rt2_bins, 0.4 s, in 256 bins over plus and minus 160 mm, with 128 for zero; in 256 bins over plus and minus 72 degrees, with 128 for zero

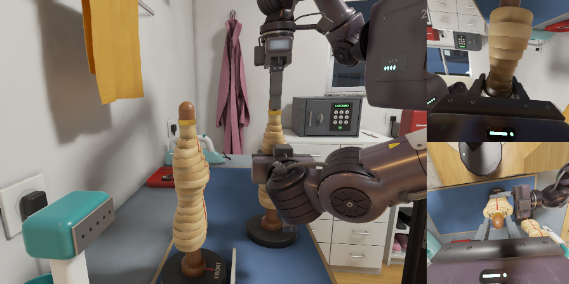R 479 -29 322, 0 0 -100, 41 91 0, 34. L 471 -38 202, -35 -94 0, 94 -35 0, 55. Base. Camera 731 435 350, -23 -95 -21, -97 24 -2

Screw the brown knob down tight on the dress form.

0 128 128 128 128 128 128 254 128 128 128 128 128 128 150 128 128 128
